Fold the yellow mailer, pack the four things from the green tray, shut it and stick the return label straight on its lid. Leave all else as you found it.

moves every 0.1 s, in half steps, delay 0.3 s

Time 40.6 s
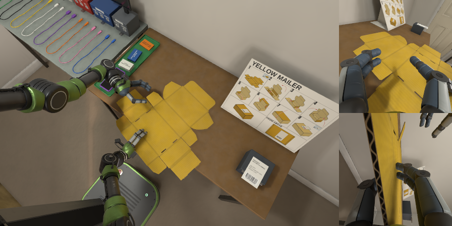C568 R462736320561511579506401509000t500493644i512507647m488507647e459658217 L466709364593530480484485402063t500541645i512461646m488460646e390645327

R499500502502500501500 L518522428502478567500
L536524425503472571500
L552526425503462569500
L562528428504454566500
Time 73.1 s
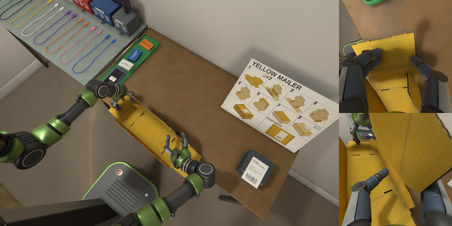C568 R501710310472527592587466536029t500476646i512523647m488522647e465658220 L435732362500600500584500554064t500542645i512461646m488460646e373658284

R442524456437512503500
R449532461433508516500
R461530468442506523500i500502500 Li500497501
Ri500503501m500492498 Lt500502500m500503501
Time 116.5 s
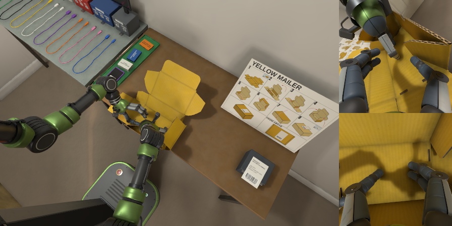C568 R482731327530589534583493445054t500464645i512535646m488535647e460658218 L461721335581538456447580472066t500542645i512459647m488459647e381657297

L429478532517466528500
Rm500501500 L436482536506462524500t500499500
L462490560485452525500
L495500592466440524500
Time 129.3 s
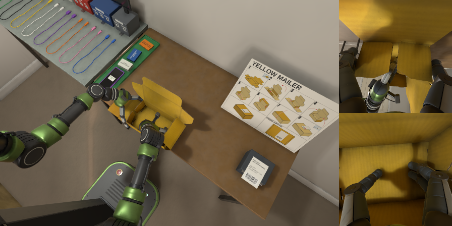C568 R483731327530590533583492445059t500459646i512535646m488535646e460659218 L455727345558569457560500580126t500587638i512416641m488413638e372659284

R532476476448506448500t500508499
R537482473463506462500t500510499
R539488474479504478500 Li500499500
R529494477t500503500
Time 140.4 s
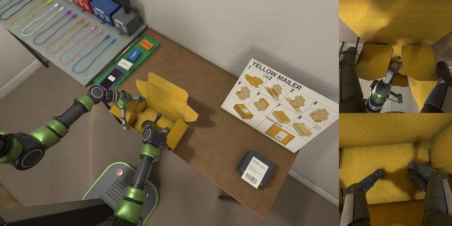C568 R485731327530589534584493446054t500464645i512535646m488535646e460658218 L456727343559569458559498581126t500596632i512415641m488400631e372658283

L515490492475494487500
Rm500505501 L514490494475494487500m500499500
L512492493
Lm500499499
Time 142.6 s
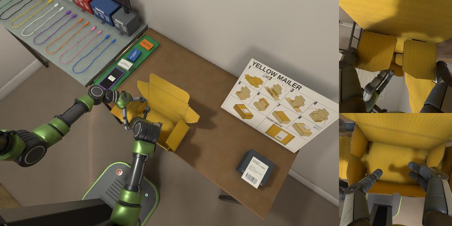C568 R476710325524590536594488467056t500462646i512535646m488536647e459658214 L459724341569553450554509584126t500594633i512413641m488397628e373658285

R607440453519494522500 Li500500499
R616470437523494521500 Li500501501
R618498427528496518500
R614530426531496515500 Li500502502
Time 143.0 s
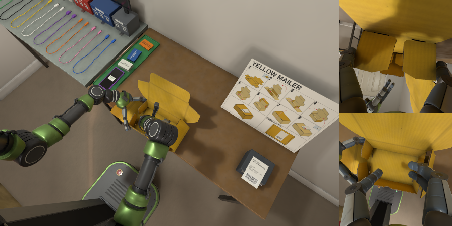C568 R486695322512589543596500473056t500463646i512535646m488536647e460658216 L459724341569553450554509584126t500594633i512413640m488397628e373658285

R608558429533498509500 Li500504503
R596584440532500503500 Li500505503
R582596453532502499500 Li500506503
R554576470522502496500
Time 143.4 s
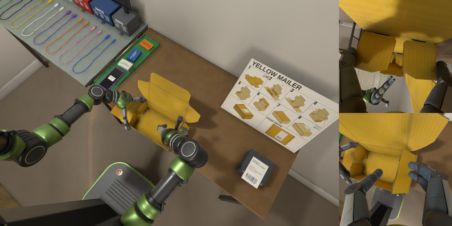C568 R506696310501581558596515477056t500463646i512535646m488536647e459658215 L459724341569553450554509584126t500594633i512413641m488397628e373658285

R530546483 Li500502501
Li500500499
R501506496 Li500498498
Li500496497
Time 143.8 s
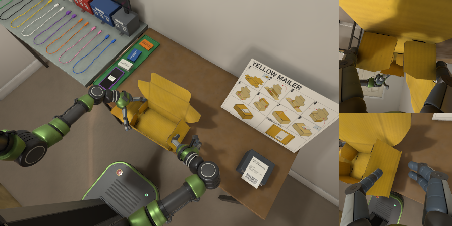C568 R517708305502572569596518479056t500463646i512535646m488536647e460658216 L460724341569553450554509584126t500594633i512417643m488397628e373658285

R499500498500500500500
Li500499500
hold
hold
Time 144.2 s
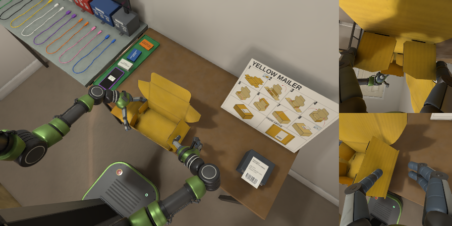C568 R517709304502572569596517479056t500463646i512535646m488536647e460658216 L460724341569553450554509584126t500594633i512414640m488397628e373658285

L500498500t500498501i500497496m500506503
L499498502m500514508
L501500502t500501499i500510505m500501500
Lt500497502i500515509m500499500
Li500514508m500498500
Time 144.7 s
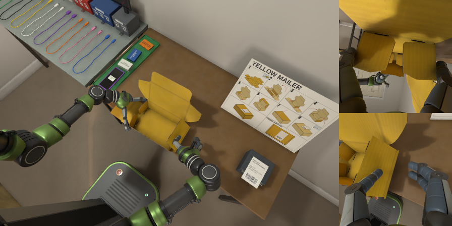C568 R517709304502572570596517479056t500463646i512535646m488536647e460658216 L460724341569553450554509584126t500593634i512412639m488401631e373658285

L500498500t500495503m500502502
Lt500494503i500507503m500504503
Lt500496502i500504502m500503501
Lt500499501m500501500
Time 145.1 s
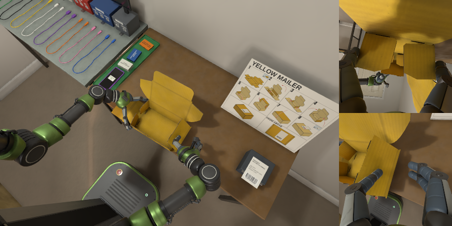C568 R517709304502572570596517479056t500463646i512535646m488536647e460658216 L460724341569553450554509584126t500592634i512421644m488402632e373658286

Lt500501500i500502501m500499499
hold
Li500503501
hold
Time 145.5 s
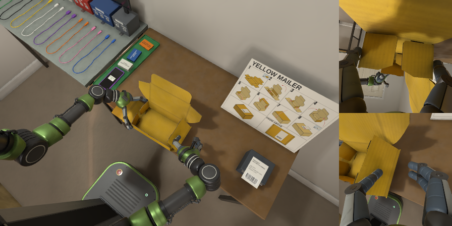C568 R517709304502572570596517479056t500463646i512535646m488536647e460658216 L460724342569553450554509584126t500589636i512423645m488405634e373658286

R498500501499500502500t500498500i500503500m500502500 Lm500499499
R491502510497502510500
R483506522495504517500 Lt500500499
R470510531495508526500
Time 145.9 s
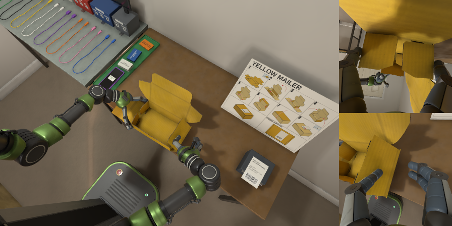C568 R517709304502572570596517479056t500463646i512535646m488536647e460658216 L460724341569553450554509584126t500590635i512423645m488404633e373658286

R461516537496512530500 Li500502501
R452524536497514532500 Lt500501500
R451530534499514533500
R455536527496506530500
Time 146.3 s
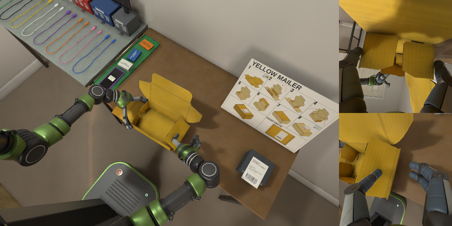C568 R514710308497573568594526476059t500461646i512538646m488538647e462658218 L460724341569553450554509584126t500591634i512424645m488403632e373658286

R461538520492496521500
R468536512485496496500
R471532506477504471500
R473530501470516450500
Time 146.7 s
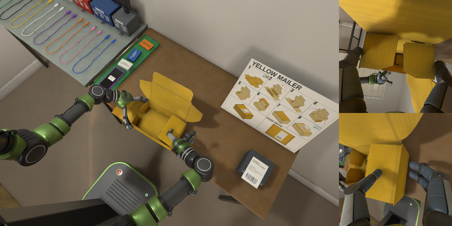C568 R508714313489573567587540470059t500461646i512538646m488538647e463658218 L460724341569553450554509584126t500592634i512424645m488403632e373658286

R475524499471522442500
R484514498480520455500
R492506498489512472500
hold
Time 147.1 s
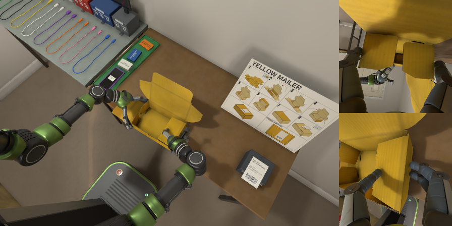C568 R503721314501582557590524463060t500461646i512538646m488538647e459658215 L460724341568553450554509584126t500592634i512423645m488403632e373658286

hold
hold
hold
R502510501495504496500i500496500m500496500
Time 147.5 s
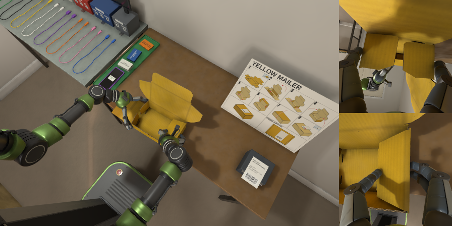C568 R501722314517585550590508456060t500461646i512538646m488538647e456658211 L460724341569553450554509584126t500592634i512424646m488403632e373658286

R505520504490506493500i500495500m500495500
R507528504484510491500m500495500
R507528504483512493500i500495500m500495500
R508526500485512494500i500500501m500495500
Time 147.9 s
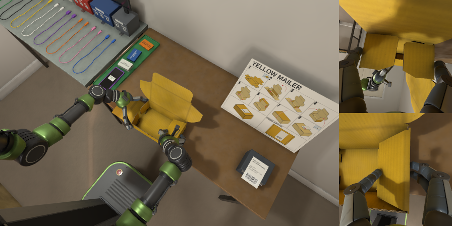C568 R502723314519585549589506455058t500461646i512536646m488536647e456658211 L460724341569553450554509584126t500592634i512424646m488403632e373658286

R508520500489512495500i500501500m500495500
R509516498491510495500m500495500
R507514496m500495500
R508510494497502497500m500495500 Li500495497
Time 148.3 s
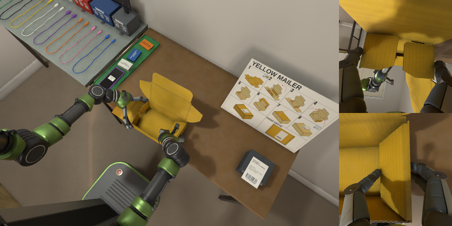C568 R503727315525588540586499450054t500460646i512533647m488531647e458658213 L460724342569553450554509584126t500592634i512424646m488403632e373658286

R508508494m500495500 Li500501501
R508504492501500502500m500495500 Li500496498
R508500492506500510500m500495500 Lt500499501i500488492m500507504
R510498493508500515500m500495500 Li500487491
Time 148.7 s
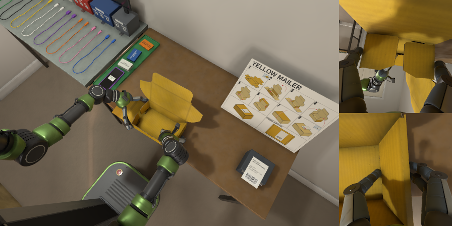C568 R504729314527589537585496447053t500460646i512534646m488526647e458658214 L460724341569553450554509584126t500592634i512424645m488403632e373658286

R511496491512500518500t500505499i500497500m500497499 Li500491493
R510496493513500520500t500516497i500489498m500491497 Li500496497
R510496493513500520500t500524494i500483496m500485494
R510496494513500520500t500522494i500484496m500483493
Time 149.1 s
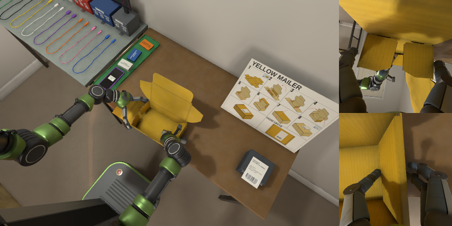C568 R506730313524589539585500447052t500459646i512534646m488522647e459658214 L460724342569553450554509584126t500591635i512414639m488408635e373658286

R508496494512500518500t500518495i500485497m500479493
R505496497507500510500t500512497i500489498m500481494
R501500498502500501500t500512498i500492499m500481495
R498502499492500485500t500514496i500494499m500480493 Lt500499500
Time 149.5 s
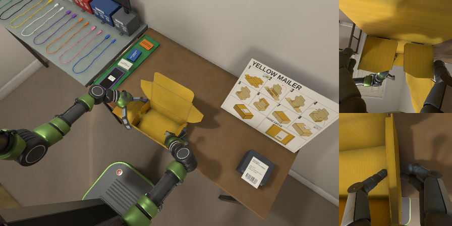C568 R507729312514588545584513448022t500478642i512519643m488514644e459658216 L460724342569553450554509584126t500591635i512410636m488410636e373658286

R494504500485500473500t500516495i500494498m500479492 L494498500
R493506502479502465500t500517494i500493498m500479491 L470488517
R493504502479502465500i500492497m500478490 L446478530
R496504501484502475500 L448478529
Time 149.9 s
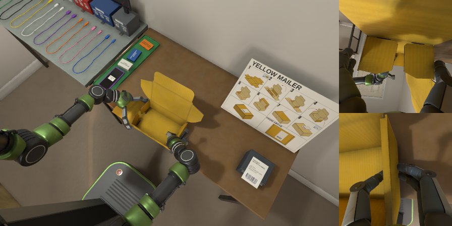C568 R508729312512588546584516448015t500478643i512511643m488511645e460658216 L460724342569553450554509584126t500592635i512410636m488410636e373658285

R498504499490500485500t500516495i500490496
hold
R501506498t500514496i500488495m500477489 L497498503
hold
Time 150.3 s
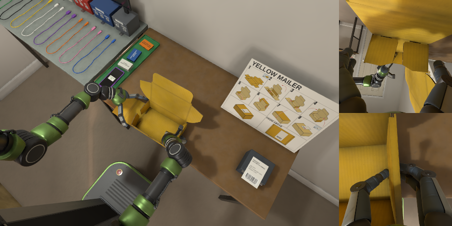C568 R507730312529589536585494447014t500480642i512512644m488511647e458658214 L453722345569553450554508584126t500591635i512410636m488410636e373658285

hold
hold
Ri500487494
hold
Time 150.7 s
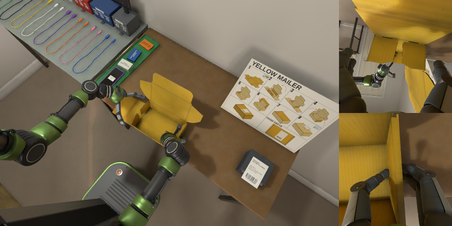C568 R507730312530589535585492447014t500480642i512512644m488510647e459658214 L452721346569553450554509584126t500591635i512410636m488410636e373658286

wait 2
R491504504501500502500t500507499i500493497m500488495
R483502510503500505500t500501500i500499500m500499500
R481502509503500505500t500499500i500501500m500501500
Rt500497500i500503500m500502500
Rt500496500i500503500m500503499
Ri500503500m500503499
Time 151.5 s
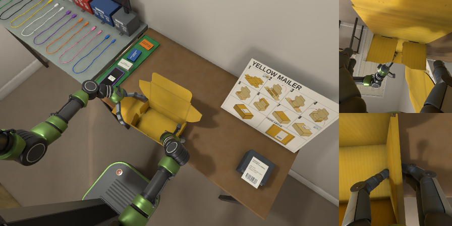C568 R506730314529589536585494447017t500479643i512514645m488513648e459658214 L453721346569553450554509584126t500591635i512410636m488410636e373658286

Rt500498500 L501498498
hold
hold
hold
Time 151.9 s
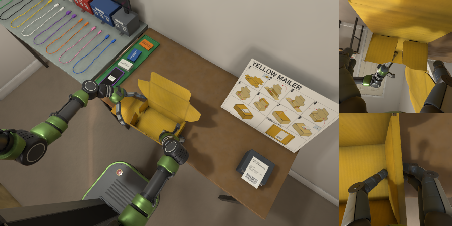C568 R505730314528589536585495447025t500475643i512517644m488516647e459658214 L452721346569553450554509584126t500591635i512410636m488410636e373658286

R503498497t500495502i500500502m500495500
R505498495
R508498494503500505500i500499502m500494500
R508498492507500510500i500496500m500500499
R510496493510500515500i500495500
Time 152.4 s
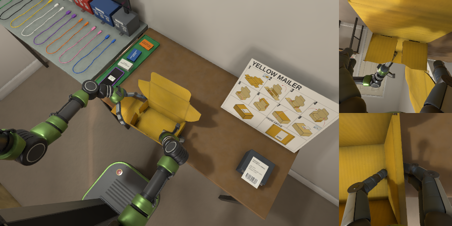C568 R505730314528589536585495447028t500472644i512518646m488515647e458658214 L453721346569553450554509584126t500591635i512410636m488410636e373658286

R510496493512500518500t500499501i500495500
R510496493513500520500i500495500
R510496493513500520500t500501500i500499500m500499500
R508496494513500520500t500511497i500495497m500493497
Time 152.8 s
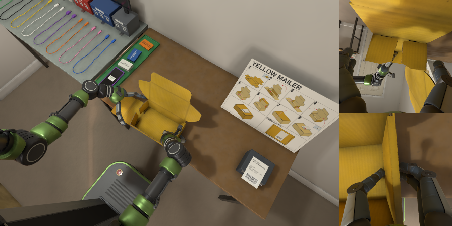C568 R506730313523589539585501447029t500468645i512514647m488514647e459658215 L453721346569553450554509584126t500591635i512410636m488410636e373658286

R505496495512500518500t500521494i500489495m500487495
R503498497507500510500t500524492i500484493m500483493
R501500498501500502500t500517494
R496502499491500487500t500518494i500485494m500483494
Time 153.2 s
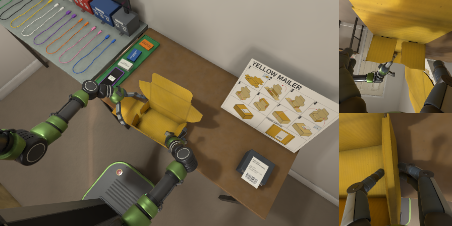C568 R508729312513588545584514448022t500472645i512511646m488512645e460658216 L453721346569553450554509584126t500591635i512410636m488410636e373658286

R494504500483500472500t500518494
R493504502479500465500
R493504502479500463500t500518494i500485494m500484493
R496504501485500473500
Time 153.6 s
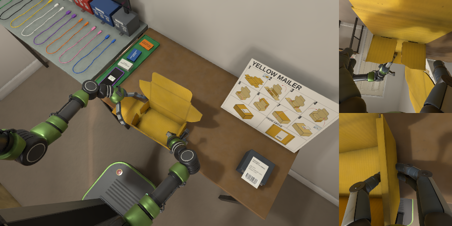C568 R508729312514588545584514448014t500477643i512507645m488508645e459658216 L453721346569553450554509584126t500591635i512410636m488410636e373658286

Ri500483492m500483492
hold
Rt500515495i500481490
hold
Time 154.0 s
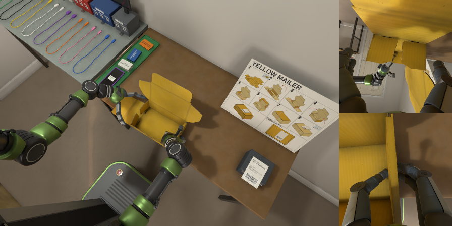C568 R507730312529589536585494447013t500479643i512509646m488508646e458658214 L453721346569553450554509584126t500591635i512410636m488410636e373658286

hold
R501502498504500509500
R499500498510500517500
R501498496515500527500
R501496496518500530500
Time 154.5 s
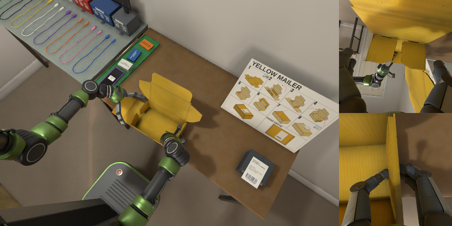C568 R507730312530589535584492447012t500479643i512509646m488508646e458658214 L453721346569553450554509584126t500591635i512410636m488410636e373658286

R504494495519500528500
R503492497516500523500t500516495i500485493m500483491
R503494497510500515500
R501496498
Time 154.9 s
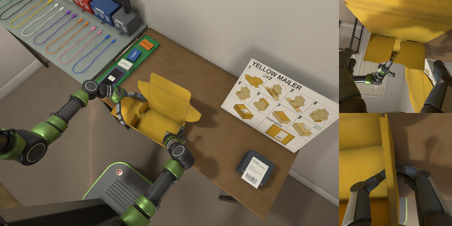C568 R507730312518589542584508447009t500480643i512505645m488506645e459659215 L453721346569553450554509584126t500591635i512410636m488410636e373658286

Rt500516494i500489495m500487493
hold
R498498499502500501500
hold
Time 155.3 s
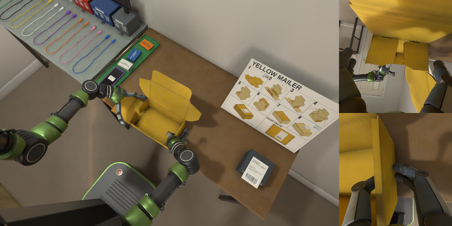C568 R508729312510588547583518448004t500481643i512501643m488503644e460658216 L453721346569553450554509584126t500591635i512410636m488410636e373658286

hold
hold
R498500499496500493500
R498502499490500485500
R496504501486500477500
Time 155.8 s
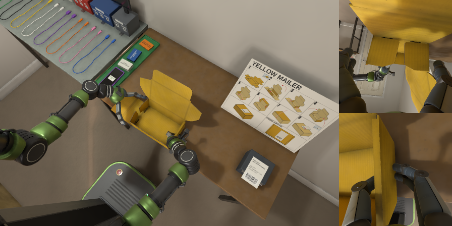C568 R507729312510587548583519448005t500481643i512501644m488503644e460658216 L453721346569553450554509584126t500591635i512410636m488410636e373658286

R494504500483500472500
R496504501483500470500
R496504501483500472500
R498502501489500480500
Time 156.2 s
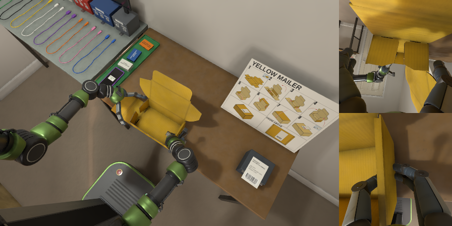C568 R507729312516589544584511447004t500481643i512502644m488502644e459658215 L453721346569553450554509584126t500591635i512410636m488410636e373658286

R498502499493500488500
Rt500516494i500486493m500487494
hold
hold
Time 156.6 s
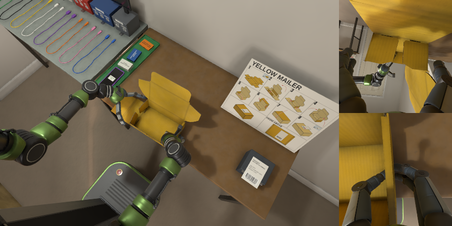C568 R507730313529589536584494447004t500482643i512503645m488502644e458658214 L453721346569553450554509584126t500591635i512410636m488410636e373658286

hold
Rt500508498i500492497m500493497 L476498497518520503500t500494505i500508506m500508506
Rt500501500i500499500m500500499 L452496495538542507500t500490507i500512508m500512508
Rt500499500i500501500m500501500 L431496495554558509500t500489507i500513508m500512508
